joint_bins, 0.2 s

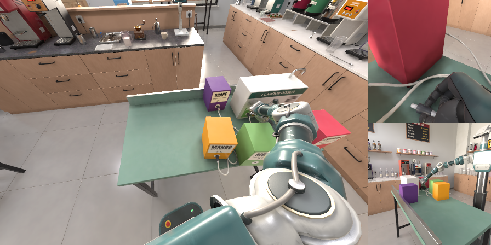R joints 58 62 -113 37 -103 71 -1, 312 -747 17, 7 -56 -83, -100 -7 -4, 4, tips 16 33 124, 16 59 125, 6 44 66, -10 41 59, -21 41 54. Torso joints 837. Base. Camera 122 -37 690, 56 -24 -80, -40 -92 0

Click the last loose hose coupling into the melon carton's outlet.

127 127 128 126 129 128 127 0 128 128 128 128 128 128 128 128 128 128 128 128 128 128 128 128 128 128 128
